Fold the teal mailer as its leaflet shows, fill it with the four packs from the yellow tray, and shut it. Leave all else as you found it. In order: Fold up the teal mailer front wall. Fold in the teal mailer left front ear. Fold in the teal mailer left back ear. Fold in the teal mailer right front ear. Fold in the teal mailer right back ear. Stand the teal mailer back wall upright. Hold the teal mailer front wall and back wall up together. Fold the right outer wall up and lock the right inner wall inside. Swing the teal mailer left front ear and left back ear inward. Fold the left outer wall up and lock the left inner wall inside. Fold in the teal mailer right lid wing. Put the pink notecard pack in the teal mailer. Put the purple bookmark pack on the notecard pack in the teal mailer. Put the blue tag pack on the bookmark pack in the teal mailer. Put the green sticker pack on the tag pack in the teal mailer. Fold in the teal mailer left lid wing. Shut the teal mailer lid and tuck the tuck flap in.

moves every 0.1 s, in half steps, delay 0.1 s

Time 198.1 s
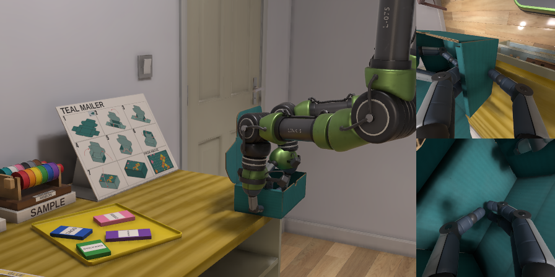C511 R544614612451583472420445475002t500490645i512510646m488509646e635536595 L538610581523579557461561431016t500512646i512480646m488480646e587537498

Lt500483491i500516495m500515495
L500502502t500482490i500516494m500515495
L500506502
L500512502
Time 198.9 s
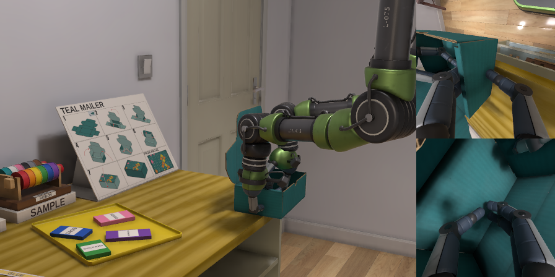C511 R544614612451583472421445475003t500490644i512510646m488509646e635536595 L538611581523579557461561431008t500508643i512483645m488483645e587537499

L503534507
L503538507
Rt500469506 L503542509
L505544509
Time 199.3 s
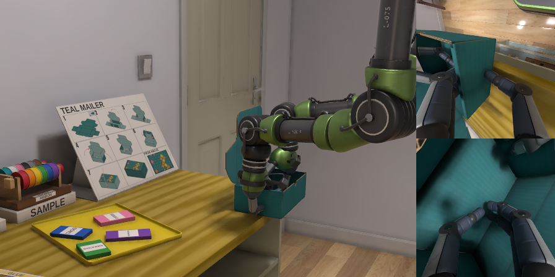C511 R544613612451583473421445475003t500490645i512510646m488509646e634536595 L538612581522579557461561431008t500505640i512480645m488481645e587537499

L505544509
L505540509
Rt500470506 L505530509
Rt500470507 L505520509
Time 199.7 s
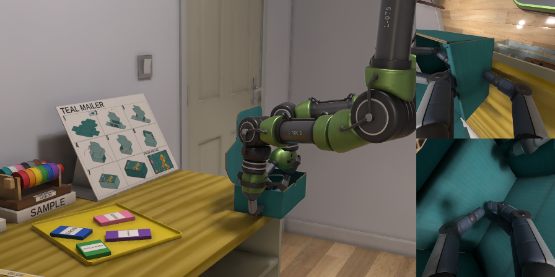C511 R544613612451583473421444475003t500490645i512510646m488509646e634535595 L538613581522580557461560431008t500503639i512478645m488479645e586537499

L505512507
L503504507
L503504507
hold
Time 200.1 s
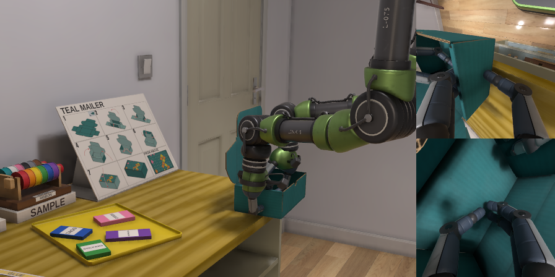C511 R544614612451583473420445475002t500491645i512510646m488509646e635536595 L538612581522580556461560430007t500505640i512481645m488481645e587538499

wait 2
R501524496 L499508504
R497524495 L493508503
R487524492 L484508501505502495500
R477524490498502498500 L472508497
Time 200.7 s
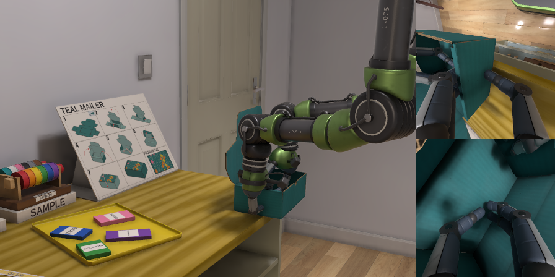C511 R544613612451583473420445475003t500490645i512510646m488509646e635536595 L538612581522580555460559430007t500505641i512481645m488482646e587537499

R464524486 L458506495507504495500
R452524482498502498500 L445506491
R443524478498504498500t500471506 L435506487505504497500
R439524478 L432506485505504497500
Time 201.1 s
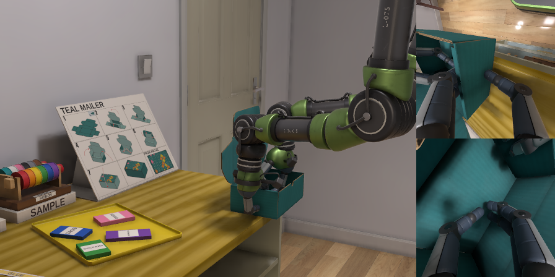C511 R540613612451583473420445476004t500488646i512510646m488509646e631535596 L534612580523580555459560431007t500506641i512482645m488482646e585537501

R439522478498504500500 L434504485
R443522478t500473505 L436504485505504495500
R451522480498502500500 L443504487
R458522483498502500500t500475505 L451504488
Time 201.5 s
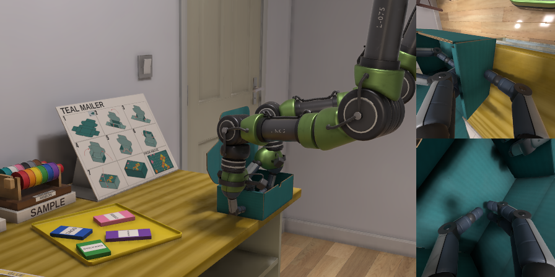C511 R531613609451583474419445478006t500486646i512510646m488509646e623533597 L524612578524580555458559431007t500506641i512482645m488482646e581537504

R468524487t500477505 L463504490
R478524488 L473504493
R485524491t500479505 L481504495
hold
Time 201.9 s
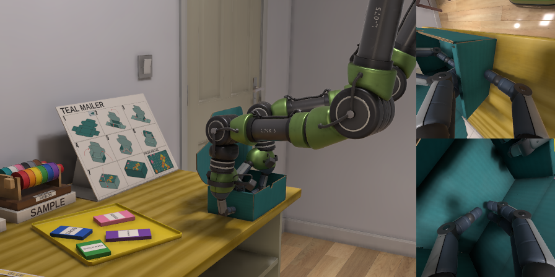C511 R526612607451583475419446479008t500485646i512510646m488509646e618531597 L519612576525580554457559432007t500506641i512482645m488482646e578537506

Rt500480505
Rt500481506
Rt500482506 L494504499
Rt500482505 L494504499505500495500
Rt500482505 L496500499t500493497i500507498m500508498
Rt500483505 L498496498t500499500i500501500m500500501
L498494498t500501500i500499500m500499500
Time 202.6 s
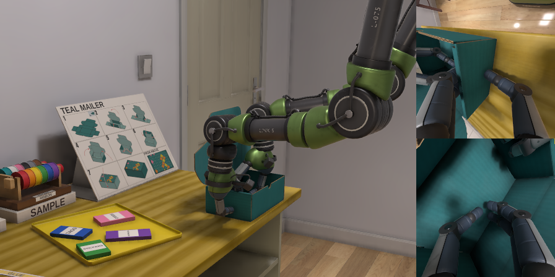C511 R525613607451583475419446479006t500487647i512510646m488509646e617531597 L518612576525580554457559432007t500506641i512482645m488482646e577537507

Rt500483505 Lt500502500i500497500m500497500
Rt500483505 L498496498505500497500t500503500i500496500m500497500
Lt500512501i500492500m500492500
Rt500480505 L502492500498502502500t500517503i500492501
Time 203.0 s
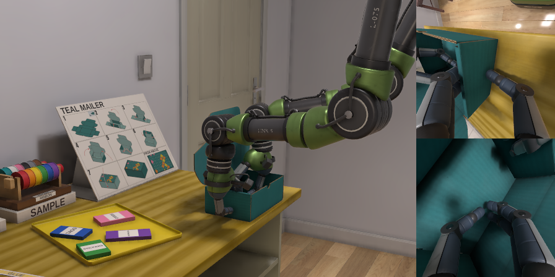C511 R524613607451583474419445479002t500490646i512510646m488509646e617530597 L517611576526579555458561433014t500510642i512479646m488478646e577537506

L505482505488502508500i500496501m500496500
R505512497t500479505 L507458507479504515500i500501500m500501500
R499502496 L507430507472502520500t500503501i500502500
R495492495t500478504 L505414507472500520500m500501500
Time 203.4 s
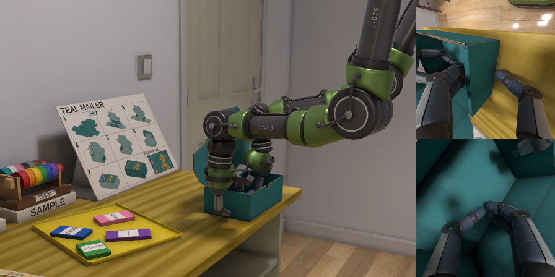C511 R524613607450583474419445479002t500491646i512510646m488509646e617530597 L518608576524582552456557431036t500526645i512473647m488473647e578537506

R489482494t500479504 L505414509479500515500
R487474494 L504426511t500496500i500505500m500505500
R487472494t500487502 L504442515500500500500t500499500i500501500m500501500
R496468497502498498500t500494501 L504458515507500495500t500494499i500505499m500505499
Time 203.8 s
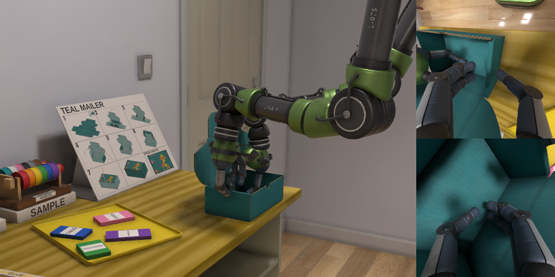C511 R522611606451583474419445479015t500478649i512510646m488509646e616530597 L518595577516590541451543424034t500526645i512475647m488475647e579537507

R513462506505494497500t500506498i500499500m500499500 L501472516512502492500t500497500i500503500m500503500
R536454516509488493500t500522493i500494497m500494497 L501484516513502492500t500496500i500504500m500504500
R556444528515480492500t500530488i500487494m500488494 L501498518513502492500t500497501i500504501m500504501
R563440533517468493500t500529486i500484493m500485493 L501508518513500494500t500490500i500511500m500511500
